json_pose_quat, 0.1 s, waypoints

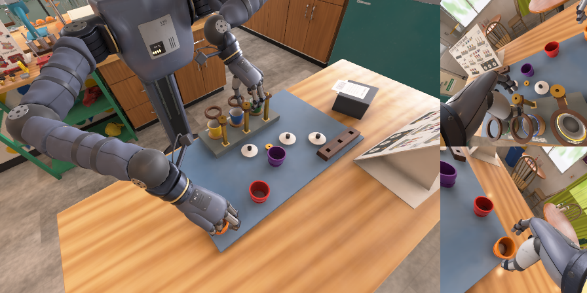R 685 -209 93, 0 0 -100, 86 50 0, 71, tips 15 4 124, 24 90 126, 6 90 125, -10 41 66, -21 39 60. L 485 76 167, 0 -1 -100, -96 -27 1, 37, tips 15 -20 125, 24 -73 125, 6 -72 125, -10 -40 63, -22 -40 57. Base. Camera 860 -269 589, -54 32 -78, 61 78 -10
{"right": {"position": [0.685, -0.209, 0.093], "rotation": [0.000, -0.499, -0.867, 0.001], "gripper": 0.071, "thumb": [0.015, 0.004, 0.124], "index": [0.024, 0.090, 0.126], "middle": [0.006, 0.090, 0.125], "ring": [-0.010, 0.041, 0.066], "little": [-0.021, 0.039, 0.060]}, "left": {"position": [0.485, 0.076, 0.167], "rotation": [0.005, 0.797, -0.604, 0.003], "gripper": 0.037, "thumb": [0.015, -0.020, 0.125], "index": [0.024, -0.073, 0.125], "middle": [0.006, -0.072, 0.125], "ring": [-0.010, -0.040, 0.063], "little": [-0.022, -0.040, 0.057]}, "base": [0.000, 0.000, 0.000]}

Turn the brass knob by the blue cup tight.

{"right": {"rotation": [0.000, -0.498, -0.867, 0.002], "index": [0.024, 0.090, 0.125], "ring": [-0.010, 0.041, 0.065], "little": [-0.021, 0.039, 0.059]}, "left": {"rotation": [0.000, 0.960, -0.279, -0.002], "gripper": 0.038, "ring": [-0.010, -0.040, 0.066], "little": [-0.022, -0.040, 0.059]}}
